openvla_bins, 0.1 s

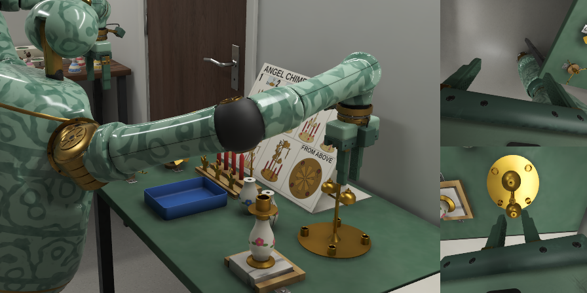R 259 60 1220, -1 94 34, 78 -21 59, 27. L -355 -192 1756, -1 94 35, 54 30 -79, 110. Base. Camera 636, 1 -94 -35

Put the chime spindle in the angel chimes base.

121 118 136 128 128 128 74 128 128 128 128 128 128 255 128 128 128
